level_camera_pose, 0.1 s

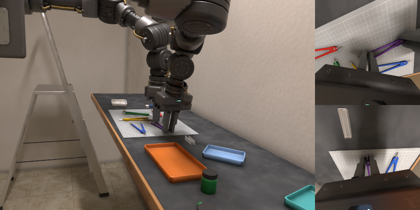R 50 240 770, -9 98 16, -87 0 -50, 15. L 10 234 870, 0 100 0, -26 0 -97, 7. Base. Camera 257, 1 21 98, 100 -6 0
R513560443491598516413500450015 L503559467500600500474500403007 B500500500

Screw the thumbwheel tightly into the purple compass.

R513560443491598516413500450008 L502558467500600500426500432000
